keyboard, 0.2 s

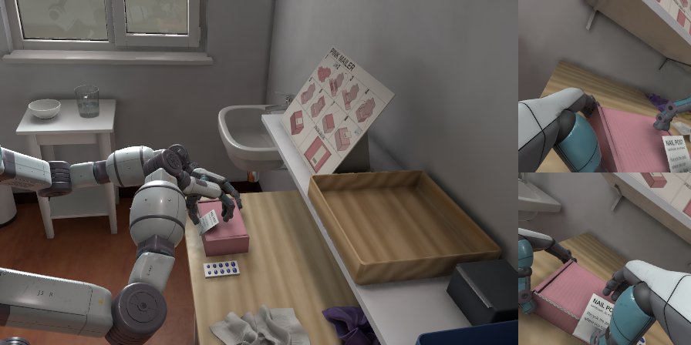R -90 872 1155, 11 99 3, 96 -12 26, 72, tips 21 17 153, 30 109 154, 5 110 154. L -71 931 1286, 21 53 -82, -97 0 -25, 119, tips 21 23 146, 30 -136 149, 6 -129 155. Base. Camera 1746, 4 51 86, 100 -8 0

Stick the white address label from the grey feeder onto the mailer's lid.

-
